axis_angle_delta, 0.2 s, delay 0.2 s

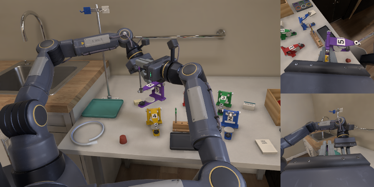R 469 171 340, -26 97 1, 97 26 2, 5. L 549 236 214, 18 -64 -75, -97 -26 0, 11. Camera 111 -533 615, 40 80 -45, 88 -47 -7

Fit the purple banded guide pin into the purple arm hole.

right position: 0.0 0.0 -0.5; rotation: 0.94 -0.33 0.12 0.2; gripper: 0.7
left position: 0.0 0.0 0.1; rotation: -0.93 0.36 0.02 0.1; gripper: 0.0
